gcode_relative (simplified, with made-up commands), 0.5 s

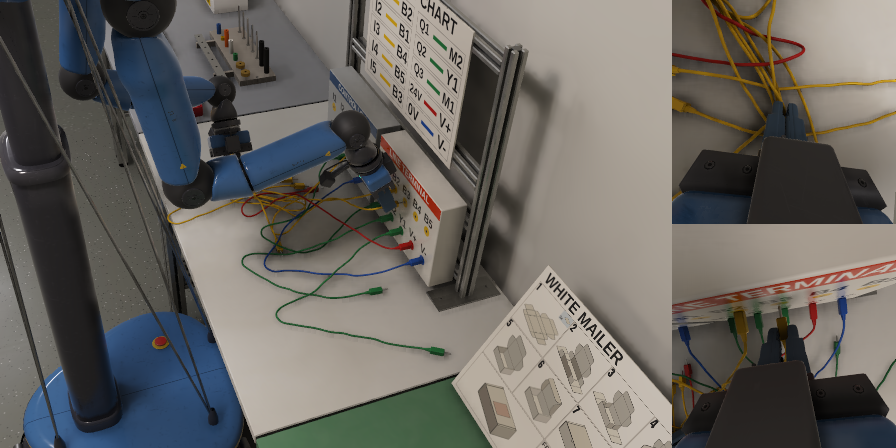R 540 -242 156, 43 0 -90, 0 -100 0, 11. L 308 87 23, -2 -59 -81, -100 3 0, 5. Base. Camera -97 -1372 1182, 32 69 -65, 92 -38 5

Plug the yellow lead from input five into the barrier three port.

T1 G91 G1 X11.9 Y-0.3 Z-0.2 A0.0 B0.0 C0.0 S0.0
T2 G91 G1 X0.0 Y0.0 Z0.0 A0.0 B0.0 C0.0 S0.4
